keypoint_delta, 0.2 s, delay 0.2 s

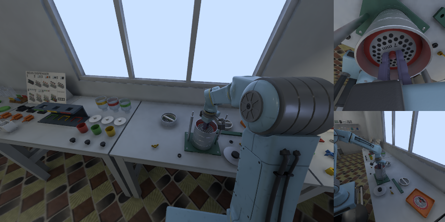R 214 452 454, -1 100 0, 82 1 57, 12. Camera 601, 0 60 80, 100 0 0

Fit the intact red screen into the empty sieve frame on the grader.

R500503500510500507490500493
